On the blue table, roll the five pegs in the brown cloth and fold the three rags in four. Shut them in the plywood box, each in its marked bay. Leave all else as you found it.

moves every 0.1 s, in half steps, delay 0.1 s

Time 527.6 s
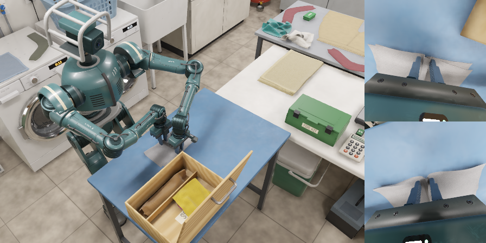C545 R464819526505600495566500575023e420754466 L485819512495600505433500425023e507742578

R500508500500500500496 L499506502499500502495
hold
R500506500 L501508503
hold
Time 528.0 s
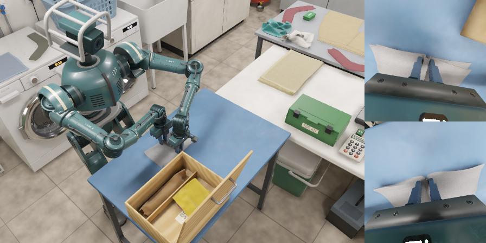C545 R464819526505600495566500575020e420754467 L485819512495600504433500425019e507742578

R500506500500500500494 L499508502502500501496
hold
R501508498 L500508500
hold
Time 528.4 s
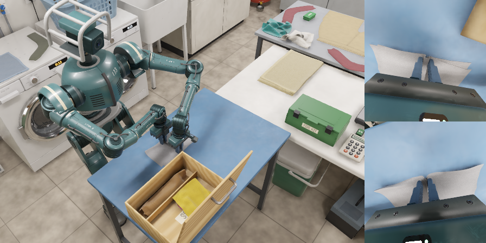C545 R464819526505600495566500575014e420754467 L485819512495600505433500425015e507742578

R499506497500502500496 L500508500500500500495
hold
R500508500500500500500
hold
R500508500500500500495 L499506502499500502494
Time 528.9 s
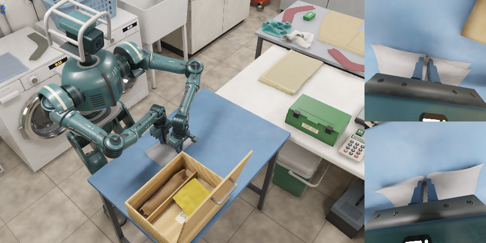C545 R464819526505600495567500574011e420754466 L485819512495600505433500425012e507742578

R500506500500500500495 L499506502499500502494
L500508500500500500495
R499508497 L500508500502500501495
L500508500502500501495
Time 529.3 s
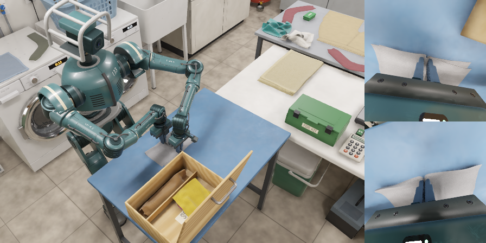C545 R464819526506600496567500575003e420754466 L485819512495600504433500425010e507742578

hold
hold
L500506500
hold
R499506497
L500508500
R499508497
hold
hold
hold
hold
hold
hold
hold
R499506497
hold
R499508497 L500506500
hold
hold
L500508500
hold
hold
hold
hold
hold
hold
R499506497
hold
R499508497
hold
L500506500
hold
L500508500
hold
hold
hold
hold
hold
hold
hold
R499506497
hold
R499508497
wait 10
R499502497 L500500500
R499494497 L499494502
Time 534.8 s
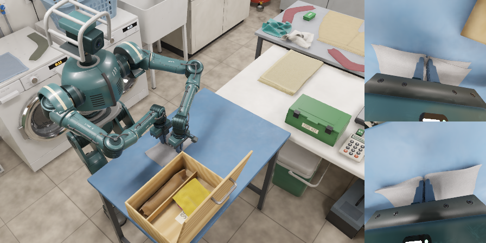C545 R464819526506600496567499575003e420754466 L485819512495600505433500425009e507742578

R498480499 L502480501
R500466500 L502466501
R500460500499500502495 L500460500
R499460502 L500460500
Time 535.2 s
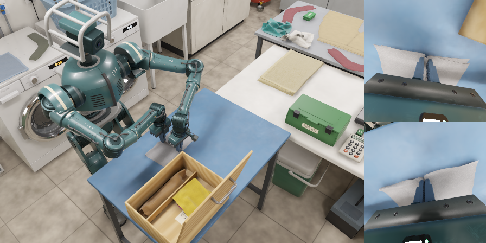C545 R464815525506600495567500574002e420752466 L485815512495600505433500425009e507740579

R499458502 L501458498499500502500
R499458502 L500458500
R502458501 L498456499
R502458501 L498458499
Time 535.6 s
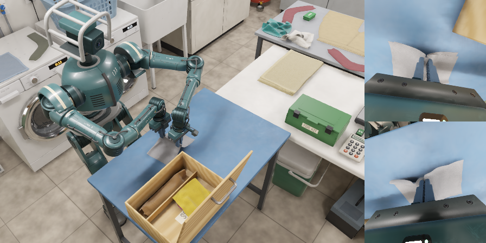C545 R464807526505600495567500574002e421748465 L485807512494600504433499425009e508737580

R500458500 L501458498
R500458500 L501458498
R499460502e505476498 L498460499
R499460502e505474498 L498460499
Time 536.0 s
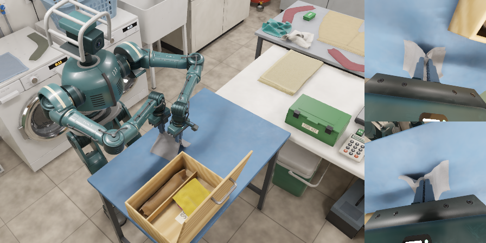C545 R464798526505600495567500574002e422744465 L485798511494600504434499425009e508733581

R500458500 L500458500
R502458501 L500458500
R502460501 L501460498e502474501
R499464502 L500464500
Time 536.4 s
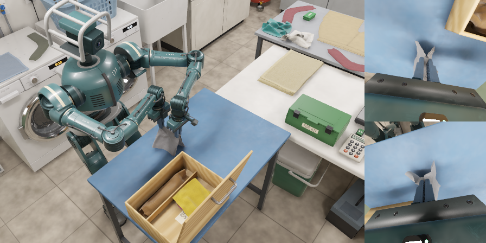C545 R464789526505600495567500574002e423739464 L485789511494600504434499425009e509729581

R500472500 L498472499
R500482500 L498480499
R500492500
hold
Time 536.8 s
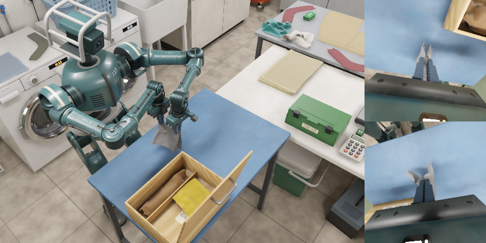C545 R464783526505600495567500574002e424737465 L485783511494600504434499425009e509726581

hold
hold
hold
hold
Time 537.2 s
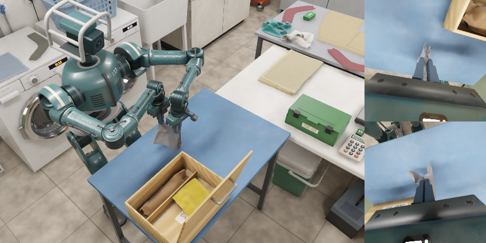C545 R464783526505600495567500574002e424737465 L485783511494600505434499425009e509725581

hold
hold
hold
hold
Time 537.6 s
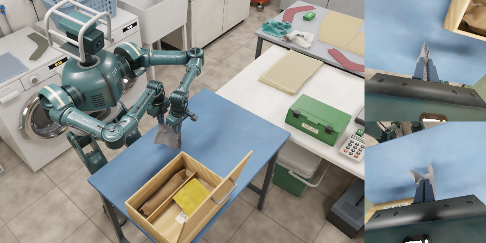C545 R464783526505600495567500574002e424737465 L485783511494600505434499425009e509725581

hold
hold
hold
hold
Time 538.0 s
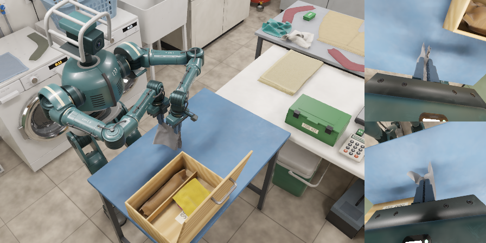C545 R464783526505600495567500574002e424737465 L485783511494600505434499425009e509725581

hold
hold
hold
hold
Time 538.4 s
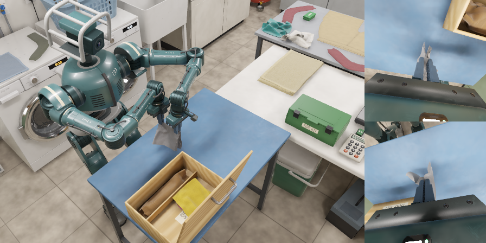C545 R464783526505600495567500574002e424737465 L485783511494600505434499425009e509725581

hold
hold
hold
hold
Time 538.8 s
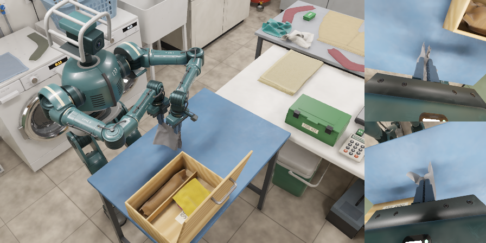C545 R464783526505600495567500574002e424737465 L485783511494600505434499425009e509725581

hold
hold
hold
hold
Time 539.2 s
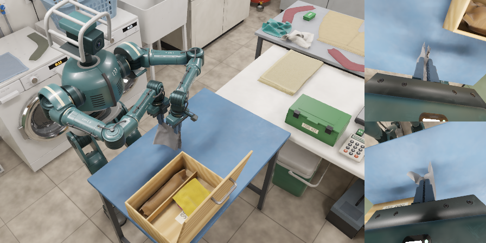C545 R464783526505600495567500574002e424737465 L485783511494600505434499425009e509725581

hold
hold
hold
hold
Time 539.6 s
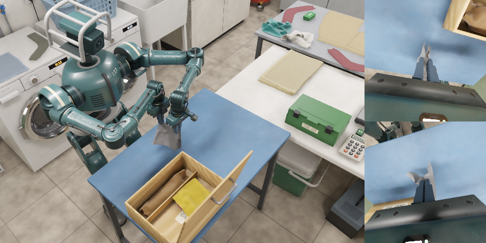C545 R464783526505600495567500574002e424737465 L485783511494600505434499425009e509725581

hold
hold
hold
R501492498500496500500 L503490499500496500500
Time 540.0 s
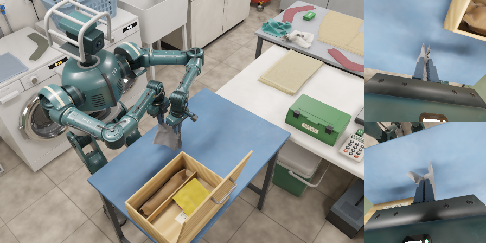C545 R464783526505600495567500574002e424737465 L485783511494600505434499425009e509725581

R501480496500490500500 L503480499501490498500
R501462492501482498500 L505464498501484498500
R500450487501476498500e496456486 L503450497500478500500
R499446483500472500500e494438481 L506444496498472499500
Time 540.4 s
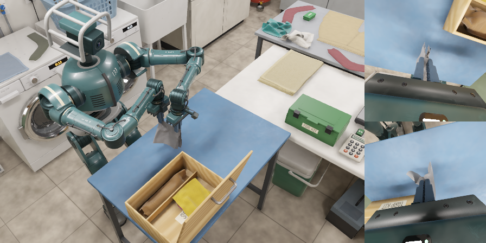C545 R465779525505600496562500579002e423735464 L485779511495600504438500421009e509724581

R501450479498472499500 L506448494499472497500
R501458473497470497500 L508456490497472497500
R502466465495470496500 L506460487495470496500
R500472462493470496500 L509466486493470496500
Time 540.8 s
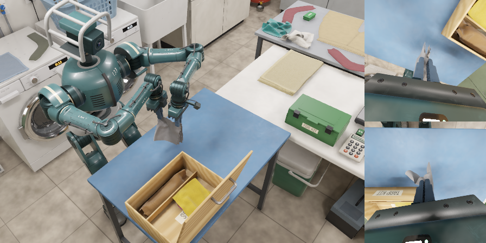C545 R465768521508600496544500590002e422725460 L487768510495600502455499410009e508719581

R500472462493470496500 L509468486493472496500
R501474460493470496500 L510468484493472496500
R502476458493472496500 L508468484493470496500
R502480456491472495500 L507474479493470496500
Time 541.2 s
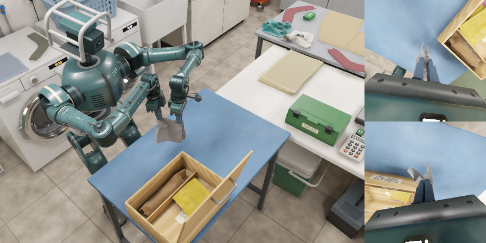C545 R465762513512599494524504597002e418722454 L489761507499600496475496403009e508716581

R506482451491472495500 L508480475491472495500e497484490
R508488446489472496500 L508486471491472497500e497484490
R511492443489472496500 L507490467489472496500
R512494441489472496500 L506490464489472496500
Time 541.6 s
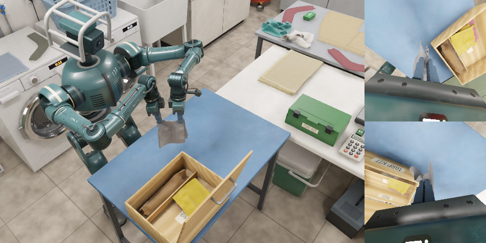C545 R466759503517598490504509599002e413719449 L490756502503599491496491401009e507713579

R512492441489472496500 L506490464489474496500
R509492442489472496500 L507490467488474498500
R512492441487470494500 L507492467488472498500
R512494441489470494500 L507492467489472496500
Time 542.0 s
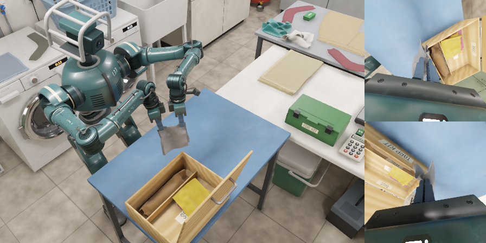C545 R468757490522597486485517597002e408719443 L492754495509598484515483403009e507711575

R512494441489472496500 L508492465489472496500
R514494439486474497500e471490480 L508494463487474495500
R518494441486476497500 L509496461486476497500
R521496439487478495500 L512498458486476497500
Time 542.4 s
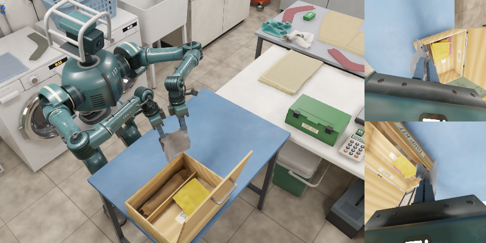C545 R471756478528595483466526590002e401718438 L493753487515596478533474409009e506711571

R523498438487478495500 L514502454486478497500
R524498436484478497500 L512504453486478497500
R524496436484478497500 L512502453486478497500
R524496436484478497500 L514502454486478497500e491494476
